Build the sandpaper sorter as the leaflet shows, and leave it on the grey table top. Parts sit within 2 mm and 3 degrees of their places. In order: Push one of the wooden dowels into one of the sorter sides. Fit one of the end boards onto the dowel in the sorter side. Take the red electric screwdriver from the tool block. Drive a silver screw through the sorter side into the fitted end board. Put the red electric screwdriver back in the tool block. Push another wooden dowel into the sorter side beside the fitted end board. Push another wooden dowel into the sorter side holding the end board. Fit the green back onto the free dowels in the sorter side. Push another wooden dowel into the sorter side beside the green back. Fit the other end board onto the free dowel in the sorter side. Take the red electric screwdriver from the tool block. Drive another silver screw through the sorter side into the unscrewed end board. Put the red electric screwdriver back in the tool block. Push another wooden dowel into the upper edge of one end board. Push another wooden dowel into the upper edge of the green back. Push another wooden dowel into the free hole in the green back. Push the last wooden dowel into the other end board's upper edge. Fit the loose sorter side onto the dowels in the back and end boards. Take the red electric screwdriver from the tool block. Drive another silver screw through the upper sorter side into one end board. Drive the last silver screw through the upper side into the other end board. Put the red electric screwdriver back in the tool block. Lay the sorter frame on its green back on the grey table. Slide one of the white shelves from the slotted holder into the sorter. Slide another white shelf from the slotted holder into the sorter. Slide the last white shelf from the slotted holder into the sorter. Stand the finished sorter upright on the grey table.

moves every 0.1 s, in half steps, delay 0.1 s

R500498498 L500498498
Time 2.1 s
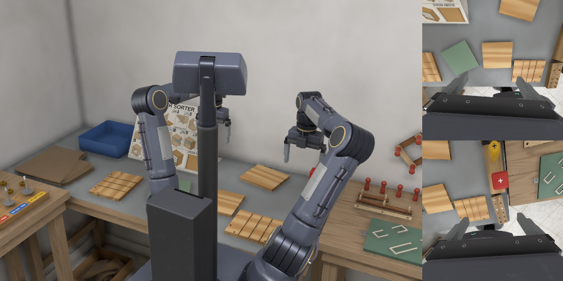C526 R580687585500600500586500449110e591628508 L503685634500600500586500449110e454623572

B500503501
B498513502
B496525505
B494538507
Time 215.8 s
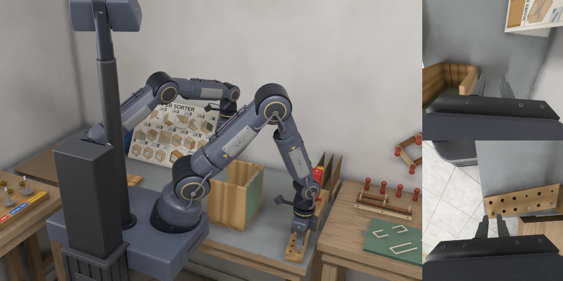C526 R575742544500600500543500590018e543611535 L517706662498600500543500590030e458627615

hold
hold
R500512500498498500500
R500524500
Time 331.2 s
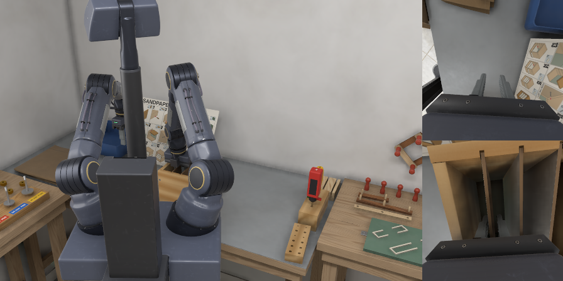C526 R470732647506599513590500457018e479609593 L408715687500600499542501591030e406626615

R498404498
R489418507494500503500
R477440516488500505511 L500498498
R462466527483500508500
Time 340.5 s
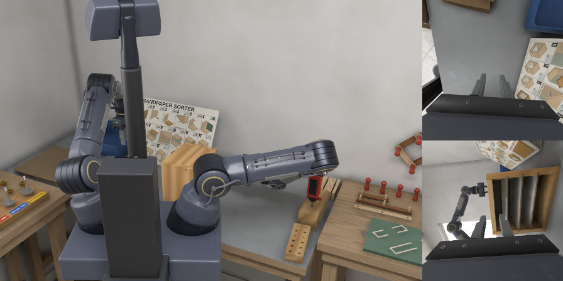C526 R510710631410500543500600500030e584659550 L408715687500600499542501591030e406626615

done
